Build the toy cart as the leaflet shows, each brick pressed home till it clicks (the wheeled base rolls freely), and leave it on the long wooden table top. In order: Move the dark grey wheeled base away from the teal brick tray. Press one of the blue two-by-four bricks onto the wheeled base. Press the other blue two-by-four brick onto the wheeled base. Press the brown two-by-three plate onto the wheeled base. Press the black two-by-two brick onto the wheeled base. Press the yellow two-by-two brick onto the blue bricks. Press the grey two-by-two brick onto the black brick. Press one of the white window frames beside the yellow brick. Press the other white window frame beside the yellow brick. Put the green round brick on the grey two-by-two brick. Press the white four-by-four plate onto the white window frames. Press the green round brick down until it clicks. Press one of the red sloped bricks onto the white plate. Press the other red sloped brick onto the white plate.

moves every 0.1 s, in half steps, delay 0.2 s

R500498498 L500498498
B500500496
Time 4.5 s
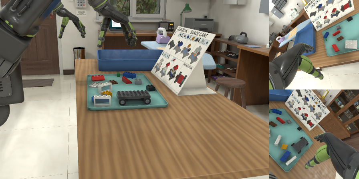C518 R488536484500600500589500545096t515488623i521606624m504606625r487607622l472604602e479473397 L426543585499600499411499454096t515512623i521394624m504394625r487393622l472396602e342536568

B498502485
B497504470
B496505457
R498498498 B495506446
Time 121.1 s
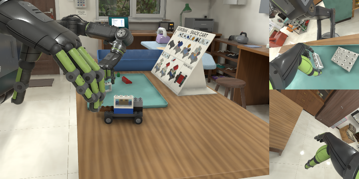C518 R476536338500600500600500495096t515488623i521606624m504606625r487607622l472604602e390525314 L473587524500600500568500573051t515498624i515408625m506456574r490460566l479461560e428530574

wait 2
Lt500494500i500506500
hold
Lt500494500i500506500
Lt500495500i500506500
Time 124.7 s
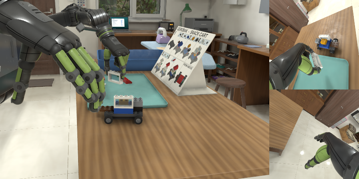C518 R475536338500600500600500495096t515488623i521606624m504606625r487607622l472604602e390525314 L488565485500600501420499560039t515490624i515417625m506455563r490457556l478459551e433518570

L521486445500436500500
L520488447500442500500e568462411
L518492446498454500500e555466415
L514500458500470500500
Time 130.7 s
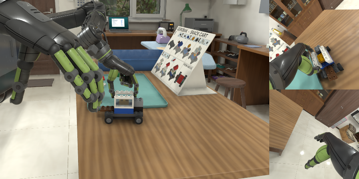C518 R475536338500600500600500495096t515488623i521606624m504606625r487607622l472604602e390525314 L496577463504600500400504496037t515488624i517416625m506455563r490457556l478459551e462513538

Le501498496
hold
hold
hold
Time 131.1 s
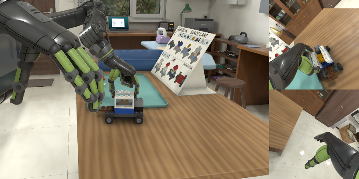C518 R475536338500600500600500495096t515488623i521606624m504606625r487607622l472604602e390525314 L497577463502600501400502496037t514488624i517416625m506455563r490457556l478459551e462512537

hold
L498510502t503468493i502534493
L497506504t501489499i500512499
L498504502t500501500i500499500
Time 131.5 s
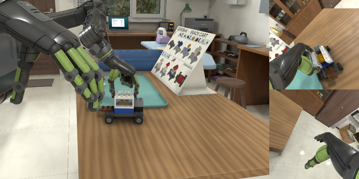C518 R475536338500600500600500495096t515488623i521606624m504606625r487607622l472604602e390525314 L497577463502600501400502496037t515488624i517416625m506455563r490457556l478459551e462512537

L498500502t500503500i501497500
Lt500504500i501495500
L499498504t500509500i500492500m500501505r500500503l500501501
L499488504t500506500i499495500m500501506r500501504l501502505
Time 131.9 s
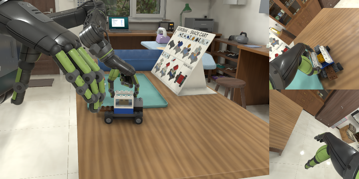C518 R476536338500600500600500495096t515488623i521606624m504606625r487607622l472604602e390525314 L496577463501600501400501497041t515490624i516414625m506455563r490457556l478459551e462512537

L498474502t500502500i498501500m500500506r500502507l500501504
L498464502i499504500m500500506r500501504l500501503
L500460502m500500505r500499503l500500502
L500464502t500499500m500500504r500500502
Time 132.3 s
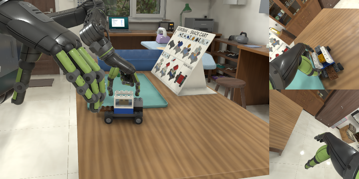C518 R476536338500600500600500495096t515488623i521606624m504606625r487607622l472604602e390525314 L496575463500600501400500497050t515497624i516408625m506456568r490458560l479460555e462511538

L498472502m500500502l501500502
L498482502
Lr500500502l500500502
Lr500500502
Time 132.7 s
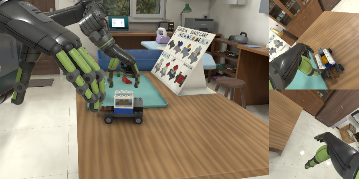C518 R476536338500600500600500495096t515488623i521606624m504606625r487607622l472604602e390525314 L496567463500600501400500497047t515496624i515411625m506456574r490459564l478460557e460508538

Lr500501501
Lr500501501
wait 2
L499494528500502500500t500487500i500512500
L501490557500506500500t501489500i501511500r500500499
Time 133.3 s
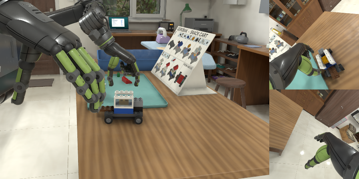C518 R476536338500600500600500495096t515488623i521606624m504606625r487607622l472604602e390525314 L496567463500600501400500497047t515496624i515411625m506456574r490460566l478460559e460507538

L504486588498510498500t500496500i500504500r499500500e444504581
L502484606500512498500t500497500i500503500
L500488616500512500500
L501496620500512500500
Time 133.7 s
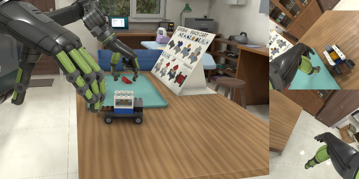C518 R476536338500600500600500495096t515488623i521606624m504606625r487607622l472604602e390525314 L497565478501600501400501502034t515487624i515420625m506456574r490460566l478460559e453508550

L501502622500512500500t500494500i500507500r501500500
L497504622500512500500t502480496i502520496m500500497r501500497l501500498
L495506623500514500500t500495500i500505500m500501500r500500499l501500500
L493508623500514500500t500505501i499493501m500500501r500500501
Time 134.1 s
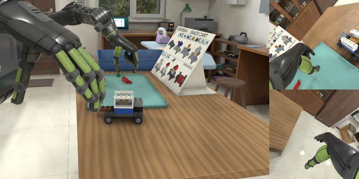C518 R476536338500600500600500495096t515488623i521606624m504606625r487607622l472604602e390525314 L498564504501600500401501512025t515482624i515426625m506456574r490460566l478460559e433516570

L491510620500512500500t499511502
L489512620502512500500r500500501
L485514619502514500500
L481516621500514500500
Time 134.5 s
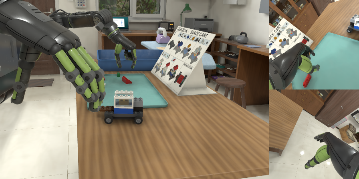C518 R475536338500600500600500495096t515488623i521606624m504606625r487607622l472604602e390525314 L496567531500600500402500521026t515482625i515425626m506456574r490460566l479460559e412526580

L479518620500512500500
L478520618502512500500
Re500498500 L477522610502514500500e467520500
L478522604502512500500
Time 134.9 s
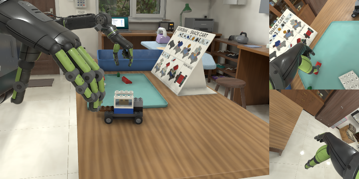C518 R475536338500600500600500495096t515488623i521606624m504606625r487607622l472604602e390525314 L492571557500600499405500531028t515483625i515424626m506456574r490460566l479460559e397531582

L481522590500510498500
L479524579502510500500
L484520564
L488518553
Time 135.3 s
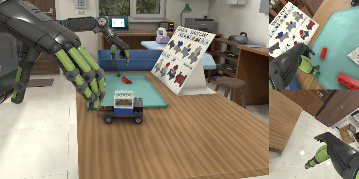C518 R475536338500600500600500495096t515488623i521606624m504606625r487607622l472604602e390525314 L487576579501600499408501539028t515483625i515424626m506456574r490460566l479460559e392534582

L491516537
L493514525
L498508512
hold
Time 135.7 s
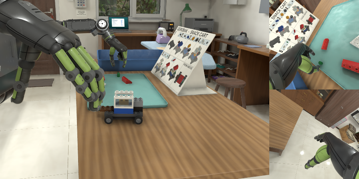C518 R475536338500600500600500495096t515488623i521606624m504606625r487607622l472604602e390525314 L484580589500600500409500541028t515483625i515424626m506456574r490460566l479460559e392534582

hold
hold
L500498500
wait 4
L500498498
L503498496
L503500496
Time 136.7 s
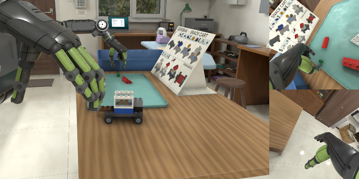C518 R475536338500600500600500495096t515488623i521606624m504606625r487607622l472604602e390525314 L484581590500600500409500541028t515483625i515424626m506456574r490460566l479460559e392534582

hold
L500498498
hold
hold
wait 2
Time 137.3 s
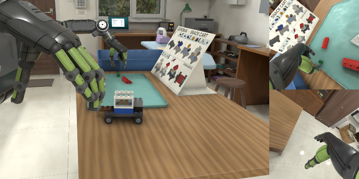C518 R475536338500600500600500495096t515488623i521606624m504606625r487607622l472604602e390525314 L484581590500600500409500541028t515483625i515424626m506456574r490460566l479460559e392534582

hold
L500514500t500494500i500506500
L500528500
L498532500t500494500i500506500
L500530498t500495500i500506500
L500526500t500496500i500506500
